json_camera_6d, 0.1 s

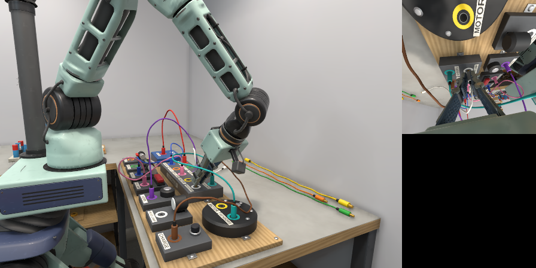R -4 127 687, -41 66 62, -77 11 -63, 11. Base. Camera 309, 1 -99 -17
{"arm": {"position": [-0.004, 0.127, 0.687], "rotation": [0.481, 0.740, -0.469, -0.773, 0.106, -0.626], "gripper": 0.011}, "base": [0.000, 0.000, 0.000]}

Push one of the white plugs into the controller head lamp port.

{"arm": {"position": [-0.004, 0.134, 0.688], "rotation": [0.484, 0.735, -0.475, -0.773, 0.105, -0.626], "gripper": 0.000}, "base": [0.000, 0.000, 0.000]}
